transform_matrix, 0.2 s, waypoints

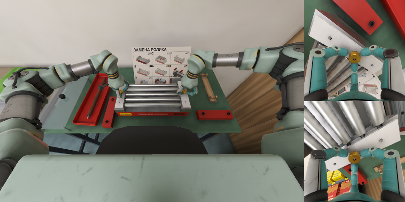R 498 -212 132, 0 0 -100, 48 -88 0, 34, tips 0 -25 133, 22 12 133, -21 13 133. L 497 200 131, 0 -1 -100, 37 93 0, 34, tips 0 25 133, 22 -12 133, -21 -12 132. Base. Head 0 57. Camera 97 0 659, 54 0 -84, 0 -100 0
right matrix: 0.878 0.478 0.000 0.498 0.478 -0.878 0.000 -0.212 0.000 0.001 -1.000 0.132; gripper: 0.034; thumb: 0.000 -0.025 0.133; index: 0.022 0.012 0.133; middle: -0.021 0.013 0.133
left matrix: -0.929 0.369 0.000 0.497 0.369 0.929 -0.005 0.200 -0.002 -0.005 -1.000 0.131; gripper: 0.034; thumb: 0.000 0.025 0.133; index: 0.022 -0.012 0.133; middle: -0.021 -0.012 0.132
base: 0.000 0.000 0.000
head: -0.001 0.999

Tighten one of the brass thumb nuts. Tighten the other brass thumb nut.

right matrix: 0.405 0.914 -0.001 0.498 0.914 -0.405 0.001 -0.212 0.001 -0.001 -1.000 0.132; gripper: 0.033; thumb: 0.000 -0.025 0.132; index: 0.022 0.012 0.132
left matrix: -0.969 -0.248 0.002 0.497 -0.248 0.969 -0.005 0.200 -0.001 -0.005 -1.000 0.131; thumb: 0.000 0.025 0.132; index: 0.022 -0.013 0.133
head: -0.002 0.998
